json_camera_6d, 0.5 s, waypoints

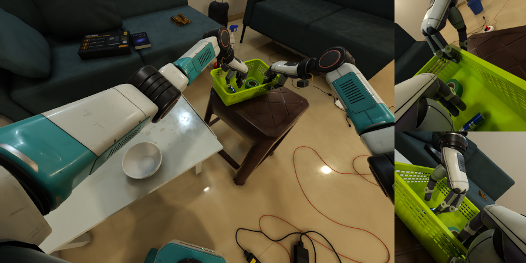R 297 -196 615, -14 38 91, -57 -78 24, 11, tips 15 33 122, 21 60 122, 4 58 123, -12 55 120, -28 60 108. L 170 -207 655, 0 55 84, -97 19 -12, 30, tips 14 -25 122, 21 -70 123, 4 -70 123, -12 -71 120, -28 -72 107. Camera 594, 0 -54 -84
{"right": {"position": [0.297, -0.196, 0.615], "rotation": [-0.810, 0.489, -0.324, -0.571, -0.785, 0.242], "gripper": 0.011, "thumb": [0.015, 0.033, 0.122], "index": [0.021, 0.060, 0.122], "middle": [0.004, 0.058, 0.123], "ring": [-0.012, 0.055, 0.120], "little": [-0.028, 0.060, 0.108]}, "left": {"position": [0.170, -0.207, 0.655], "rotation": [0.227, 0.815, -0.534, -0.974, 0.192, -0.121], "gripper": 0.030, "thumb": [0.014, -0.025, 0.122], "index": [0.021, -0.070, 0.123], "middle": [0.004, -0.070, 0.123], "ring": [-0.012, -0.071, 0.120], "little": [-0.028, -0.072, 0.107]}}

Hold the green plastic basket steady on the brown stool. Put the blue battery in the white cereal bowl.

{"right": {"position": [0.296, -0.196, 0.614], "rotation": [-0.810, 0.489, -0.323, -0.571, -0.785, 0.242], "gripper": 0.000, "thumb": [0.015, 0.041, 0.122], "index": [0.021, 0.057, 0.122], "middle": [0.004, 0.052, 0.123], "ring": [-0.012, 0.052, 0.120], "little": [-0.028, 0.054, 0.107]}, "left": {"position": [0.169, -0.204, 0.660], "rotation": [0.227, 0.816, -0.532, -0.974, 0.193, -0.120], "gripper": 0.030, "thumb": [0.015, -0.024, 0.122], "index": [0.021, -0.070, 0.123], "middle": [0.004, -0.071, 0.123], "ring": [-0.012, -0.071, 0.120], "little": [-0.028, -0.073, 0.107]}}
